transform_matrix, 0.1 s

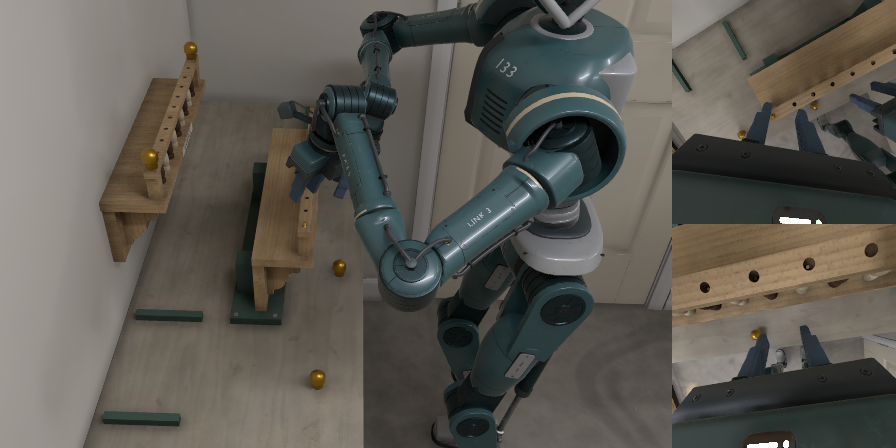R 391 -59 167, 33 3 -95, 5 -100 -2, 44. L 450 121 288, 31 -16 -94, -64 -76 -8, 34. Base. Camera 376 1169 1094, 1 -77 -64, -100 -3 2
right matrix: 0.944 0.053 0.325 0.391 0.045 -0.998 0.032 -0.059 0.326 -0.015 -0.945 0.167; gripper: 0.044
left matrix: 0.703 -0.642 0.306 0.450 -0.629 -0.762 -0.156 0.121 0.333 -0.083 -0.939 0.288; gripper: 0.034
base: 0.000 0.000 0.000

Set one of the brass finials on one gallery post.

right matrix: 0.965 0.034 0.259 0.383 0.030 -0.999 0.021 -0.018 0.259 -0.013 -0.966 0.131
left matrix: 0.780 -0.512 0.359 0.450 -0.502 -0.855 -0.130 0.151 0.374 -0.078 -0.924 0.295
